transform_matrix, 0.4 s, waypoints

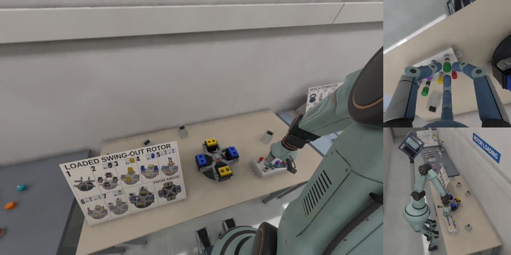R 232 -260 123, 0 -1 -100, 83 56 0, 24, tips 0 -20 146, 17 10 147, -17 10 147. Base. Camera 51 189 683, 66 -19 -73, -27 -96 0
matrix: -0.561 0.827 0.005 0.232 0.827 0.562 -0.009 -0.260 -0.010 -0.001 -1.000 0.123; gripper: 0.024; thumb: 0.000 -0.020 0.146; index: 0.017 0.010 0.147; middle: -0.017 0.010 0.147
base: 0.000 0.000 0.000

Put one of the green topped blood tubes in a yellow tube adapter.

matrix: -0.561 0.828 0.006 0.232 0.828 0.561 -0.009 -0.260 -0.011 0.000 -1.000 0.093; gripper: 0.010; thumb: 0.000 -0.015 0.146; index: 0.010 0.006 0.147; middle: -0.013 0.007 0.147
